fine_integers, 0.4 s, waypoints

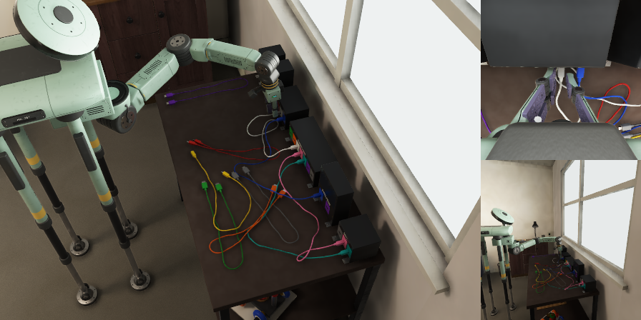R 810 -55 66, 13 0 -99, -4 -100 -1, 17. Base. Camera 264 -1368 1483, 19 61 -77, 95 -32 -3
80975,-5525,6615,-31306,587,-2035,1746,0,0,0

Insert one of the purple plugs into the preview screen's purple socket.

77431,-3929,9626,-31310,597,-2013,1748,34,27,-2
